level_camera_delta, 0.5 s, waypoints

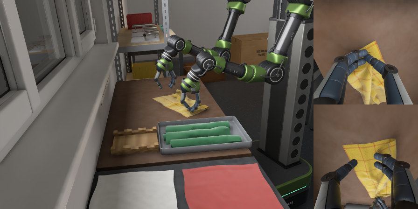R 14 496 1427, 0 100 0, 95 1 30, 38, tips 0 -28 145, 12 27 147, -12 27 147. L 124 538 1195, 0 100 0, -100 0 3, 0, tips 0 5 145, 12 -5 146, -12 -6 145. Base. Camera 1370, -3 39 92, 100 7 0

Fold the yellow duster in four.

R525491497500501499499t500501501i500500500m500500500 L500500500t500472481i500523487m500520489 B500500500
